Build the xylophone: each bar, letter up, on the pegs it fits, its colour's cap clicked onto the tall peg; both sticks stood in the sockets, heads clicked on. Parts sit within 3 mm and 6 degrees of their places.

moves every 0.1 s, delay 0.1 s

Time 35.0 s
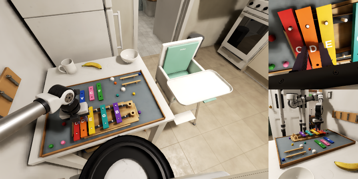C552 R433647311500600500595500530027e410555230

hold
hold
hold
R500500500500500500510
R500500500500500500508
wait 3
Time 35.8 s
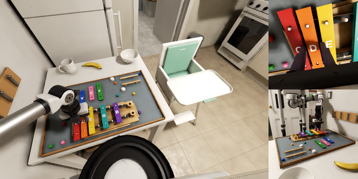C552 R433647311500600500595500530037e410555230

hold
R500496501500500500508
R500489503
R502486513
R504490529
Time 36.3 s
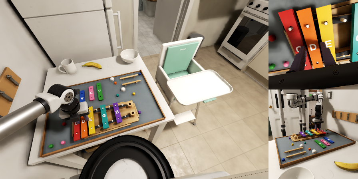C552 R433645311500600500595500530035e410554230

R507497547
R509503560
R511506567
R512507569
R511509567
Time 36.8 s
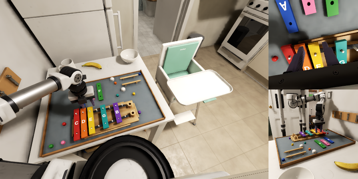C552 R437644335500600500595500530043e408557255

R510511564
R508512554
R506513539
R503511522
R501506509
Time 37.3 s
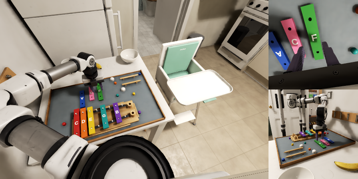C552 R442649365500600499595500530043e414565283

hold
hold
hold
hold
R499508500
R499515500
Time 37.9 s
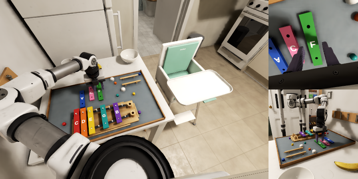C552 R442651367500600500595500530043e414566285

R500515500
R500509500500500500460
R500504500500500500460
R500501500500500500460
R500500500500500500461
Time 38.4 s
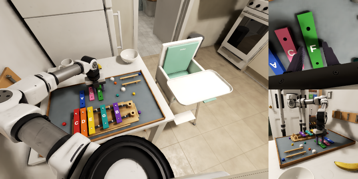C552 R442656367500600500595500530038e414569286

hold
hold
R500498500
R501489500
R501478496e498492494
R503469482e494483481
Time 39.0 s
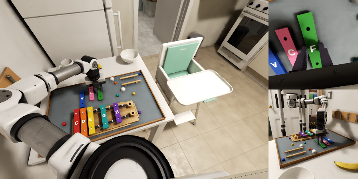C552 R442655367500600500595500530027e415568285

R505466466
R508472451
R509482442
R510490437
R511494436
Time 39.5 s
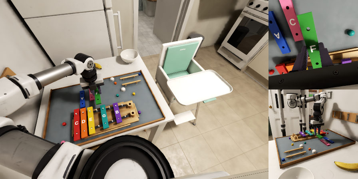C552 R445641348499600501595500530027e410558268

R511498439
R509501445
R507505458
R505507472
R503506486
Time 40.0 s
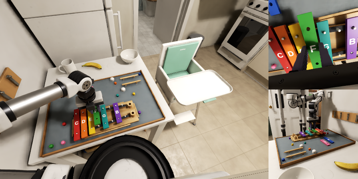C552 R450641318500600500595500530027e409552242

hold
hold
hold
R500502500
R499506499
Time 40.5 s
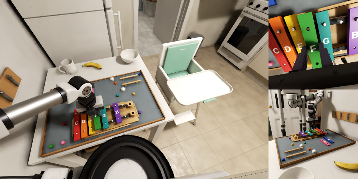C552 R450642316500600500595500530027e409552242

R499509499
R500509500
R500510500
R500509500
R500506500
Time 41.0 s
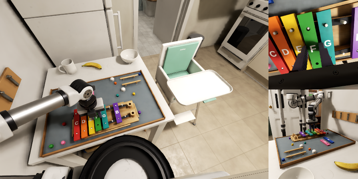C552 R450646316500600500595500530027e409554242

hold
hold
R500500500500500500510
R500500500500500500508
hold
hold
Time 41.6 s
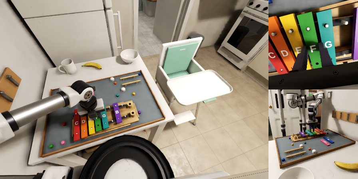C552 R450647316500600500595500530034e409555243

R500499500500500500506
R499493501
R497486504e501496496
R488486513
R478491524
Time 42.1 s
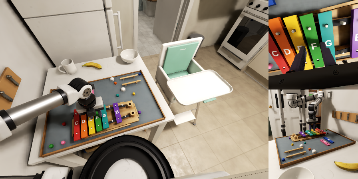C552 R449643317500600500595500530040e409554242

R467497536
R461500543
R458503546
R457506546
R459511544
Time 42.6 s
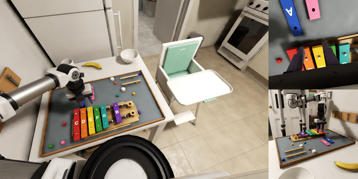C552 R428643340500600500595500530043e408558255

R464515540
R474518528
R485518516
R494512506
hold
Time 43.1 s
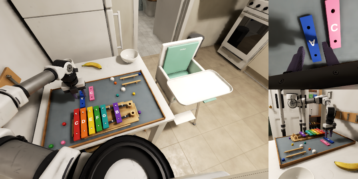C552 R417650352500600500595500530043e408565266

R499501500
hold
R500501500500501500500
R500508500
R500515500500500500500
R500515500
